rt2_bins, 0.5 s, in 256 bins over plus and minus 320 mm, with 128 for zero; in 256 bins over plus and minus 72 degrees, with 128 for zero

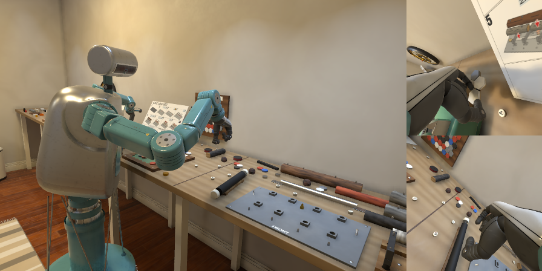R 582 -221 189, 4 2 -100, 88 48 4, 23, tips 17 21 106, 16 73 107, 6 44 74. L 229 831 75, -13 6 -99, -15 -99 -4, 16, tips 17 -25 107, 18 -67 108, 6 -45 63. Base. Camera 199 -1125 446, 30 93 -22, 95 -30 5

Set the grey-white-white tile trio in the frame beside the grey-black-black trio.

0 128 128 128 128 128 128 193 128 128 128 128 128 128 128 128 128 124 80 128 129 128 175 253 128 128 128 128 128 128 128 128 128 128 128 128
